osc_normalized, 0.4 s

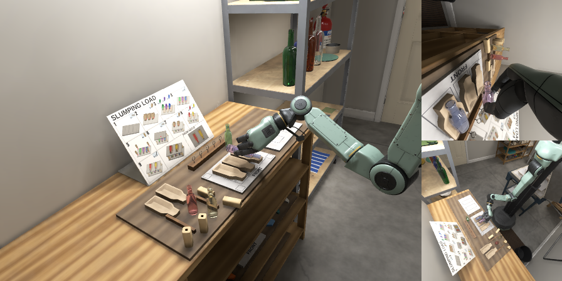R 643 -59 102, 82 -7 -56, 8 100 1, 11, tips 19 36 148, 21 77 150, 8 54 76, -14 52 67. Base. Camera 219 786 697, 47 -73 -50, -86 -49 -10

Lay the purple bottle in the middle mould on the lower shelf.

[-0.004, 0.001, -0.098, -0.009, 0.000, -0.005, 1.00, 0.000, 0.000, 0.000, 0.000, 0.000, 0.000, 0.000, 0.000, 0.000, 0.000, 0.000, 0.000, 0.000, 0.000, 0.000]
